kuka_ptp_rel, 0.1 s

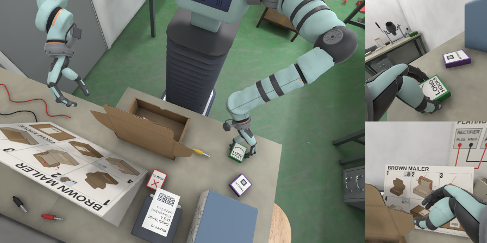R joints 93 68 -90 87 -103 26 -106, 657 -191 1074, 19 68 -70, 96 -27 0, 30, tips 13 18 105, 18 61 105, 4 60 105. L joints 95 57 -122 101 -154 83 -30, 541 331 867, 41 -5 -91, -13 -99 0, 50, tips 13 -7 104, 18 -70 105, 3 -70 106. Torso joints 264. Base. Camera 832 139 1552, -43 -7 -90, -36 93 10

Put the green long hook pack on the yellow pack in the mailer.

R: GRIP(29.9)
L: GRIP(33.1)
L: SET_thumb({thumb_x 0.0, thumb_y -2.4, thumb_z 0.0})
L: SET_index({index_x -0.2, index_y 1.5, index_z 0.0})
